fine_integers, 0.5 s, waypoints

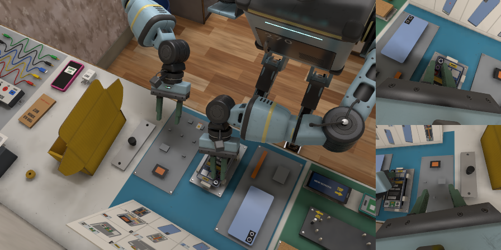R 515 -242 961, 63 15 -76, 22 -97 0, 50. L 588 -29 898, 60 25 -76, 26 -96 -11, 17. Base. Camera 882 154 1836, -37 -33 -87, -50 86 -11
51497,-24232,96107,-28608,-3259,-10472,4958,58809,-2938,89819,-27627,-3157,-9855,1738,0,0,0

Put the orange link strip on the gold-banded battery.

51508,-24225,96094,-28622,-3238,-10480,4958,58812,-2930,89819,-27709,-3184,-9790,1436,-8,-8,0
